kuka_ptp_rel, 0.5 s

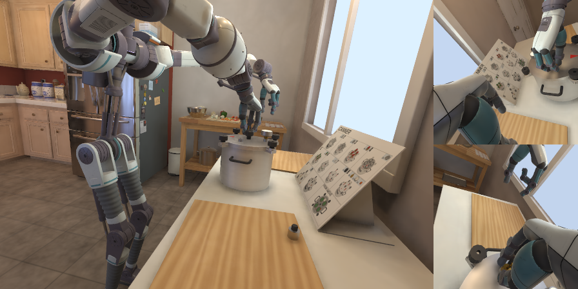R joints 106 39 -109 113 71 -42 31, 608 13 1071, -1 -1 -100, 61 79 -2, 8, tips 22 42 153, 34 69 155, 9 73 155. L joints 116 59 -113 101 108 -45 -18, 691 253 1150, -1 0 -100, -62 78 0, 37, tips 21 -19 154, 21 -97 155, 9 -55 93. Torso joints 561. Base. Camera 646 -895 1213, -18 96 -24, 98 20 8

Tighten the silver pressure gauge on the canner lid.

R: PTP_REL {A1 -0.68, A2 0.06, A3 0.71, A4 1.28, A5 -5.55, A6 -2.88, A7 9.19}
R: GRIP(0.0)
R: SET_thumb({thumb_x 0.1, thumb_y 3.5, thumb_z -0.8})
R: SET_index({index_x -0.3, index_y -2.9, index_z -0.6})
R: SET_middle({middle_x -0.4, middle_y -2.2, middle_z -0.8})
L: PTP_REL {A1 -0.04, A2 -0.02, A3 0.00, A4 -0.05, A5 0.03, A6 0.00, A7 -0.04}
L: GRIP(36.3)
